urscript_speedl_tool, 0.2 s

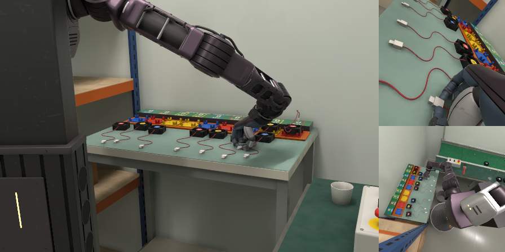R 141 381 1162, -13 99 -5, -60 -4 80, 3, tips 15 26 90, 15 46 92, 6 36 54, -8 34 49, -18 33 44. Base. Camera 379, -1 25 97, 100 3 0

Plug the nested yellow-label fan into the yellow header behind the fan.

speedl(in_tool([-0.004, 0.008, -0.073, -0.02, 0.00, 0.13]), a=5)
rq_move(255)
set_thumb([0.000, 0.000, 0.000])
set_index([0.000, 0.000, 0.000])
set_middle([0.000, 0.005, -0.002])
set_ring([0.000, 0.005, -0.008])
set_little([-0.001, 0.005, -0.003])
set_base([0.000, 0.000, 0.00])
